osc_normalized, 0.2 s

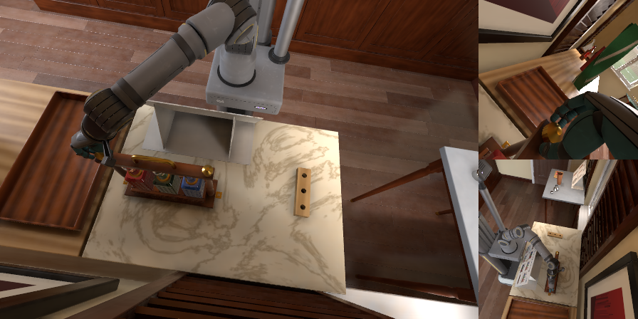R 516 -297 252, 0 1 -100, 7 -100 -1, 31, tips 12 17 104, 20 60 105, 4 61 106. Base. Camera 705 44 802, -39 2 -92, -13 99 8

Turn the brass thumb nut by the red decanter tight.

[-0.004, 0.007, -0.004, 0.008, 0.006, 0.639, 0.13, 0.000, 0.010, 0.000, 0.000, 0.000, 0.000, 0.006, -0.001, 0.000, 0.000, 0.000, 0.000]
